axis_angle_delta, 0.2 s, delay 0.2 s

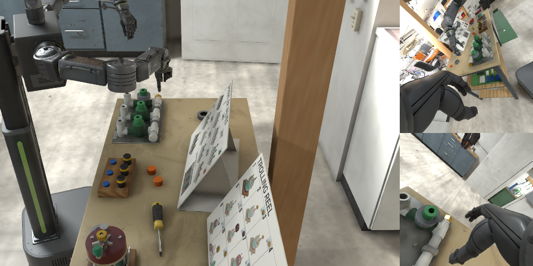R 493 -119 129, 0 1 -100, 45 89 1, 76, tips 12 -5 104, 20 84 105, 5 83 105, -8 34 56, -18 33 50. L 443 281 203, 1 0 -100, -26 97 0, 31, tips 13 -17 105, 20 -61 105, 6 -61 105, -9 -34 55, -18 -32 50. Base. Camera 80 -1704 995, 29 77 -56, 94 -34 1

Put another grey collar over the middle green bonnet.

right position: 9.0 -6.5 -2.9; rotation: 0.01 -0.03 -1.00 8.1; gripper: 7.6; thumb: 0.0 0.1 0.0; index: 0.0 -0.1 0.0; middle: 0.0 0.0 0.0; ring: 0.0 0.0 -0.1; little: 0.0 0.0 0.0
left position: 0.0 0.0 0.0; thumb: 0.0 0.0 0.0; index: 0.0 0.1 0.0; middle: 0.0 0.0 0.0; ring: 0.0 0.0 -0.1; little: 0.0 0.0 0.0
base: 0.0 0.0 0.0
